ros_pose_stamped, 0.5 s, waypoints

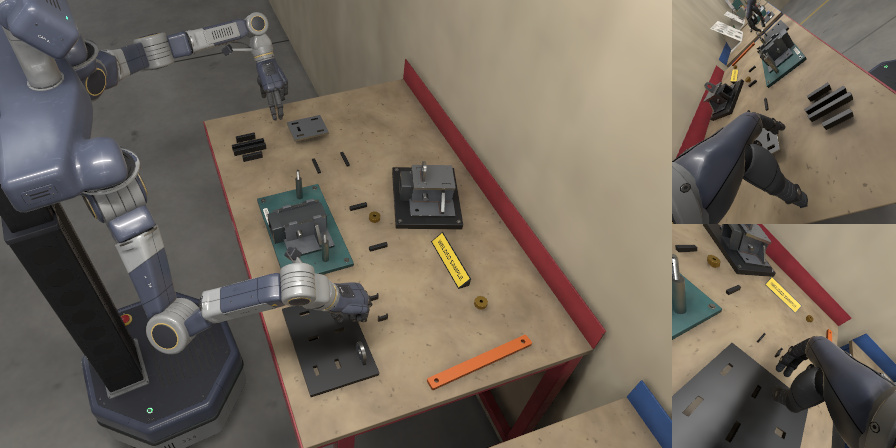R 456 -490 82, 0 0 -100, 100 -1 0, 21, tips 15 29 124, 24 65 126, 6 65 125, -10 40 66, -22 39 60. L 573 291 75, 0 0 -100, 0 100 0, 96, tips 15 12 123, 24 -104 125, 6 -106 126, -10 -40 66, -21 -39 60. Base. Camera 141 -1102 1197, 28 59 -76, 90 -43 0
right_pose: {position: {x: 0.4560, y: -0.4903, z: 0.0822}, orientation: {x: 0.709, y: 0.705, z: 0.001, w: 0.001}}
right_gripper: {position: 0.0208}
right_thumb: {thumb_x: 0.0150, thumb_y: 0.0292, thumb_z: 0.1240}
right_index: {index_x: 0.0237, index_y: 0.0649, index_z: 0.1256}
right_middle: {middle_x: 0.0061, middle_y: 0.0650, middle_z: 0.1251}
right_ring: {ring_x: -0.0095, ring_y: 0.0398, ring_z: 0.0665}
right_little: {little_x: -0.0215, little_y: 0.0390, little_z: 0.0597}
left_pose: {position: {x: 0.5731, y: 0.2910, z: 0.0747}, orientation: {x: -0.002, y: 1.000, z: 0.000, w: 0.000}}
left_gripper: {position: 0.0960}
left_thumb: {thumb_x: 0.0148, thumb_y: 0.0117, thumb_z: 0.1231}
left_index: {index_x: 0.0237, index_y: -0.1037, index_z: 0.1250}
left_middle: {middle_x: 0.0061, middle_y: -0.1056, middle_z: 0.1257}
left_ring: {ring_x: -0.0096, ring_y: -0.0398, ring_z: 0.0660}
left_little: {little_x: -0.0214, little_y: -0.0388, little_z: 0.0595}
base: {forward: 0.0000, left: 0.0000, turn_left: 0.000}

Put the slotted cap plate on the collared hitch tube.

right_pose: {position: {x: 0.4583, y: -0.4901, z: 0.0810}, orientation: {x: 0.709, y: 0.705, z: -0.001, w: 0.001}}
right_gripper: {position: 0.0205}
right_index: {index_x: 0.0237, index_y: 0.0650, index_z: 0.1256}
right_middle: {middle_x: 0.0061, middle_y: 0.0642, middle_z: 0.1254}
right_little: {little_x: -0.0210, little_y: 0.0397, little_z: 0.0591}
left_pose: {position: {x: 0.5751, y: 0.2908, z: 0.0731}, orientation: {x: -0.002, y: 1.000, z: 0.000, w: -0.001}}
left_thumb: {thumb_x: 0.0149, thumb_y: 0.0119, thumb_z: 0.1235}
left_index: {index_x: 0.0233, index_y: -0.1051, index_z: 0.1242}
left_middle: {middle_x: 0.0061, middle_y: -0.1059, middle_z: 0.1257}
left_ring: {ring_x: -0.0097, ring_y: -0.0399, ring_z: 0.0661}
left_little: {little_x: -0.0212, little_y: -0.0388, little_z: 0.0595}
base: {forward: 0.0476, left: -0.0214, turn_left: -0.092}
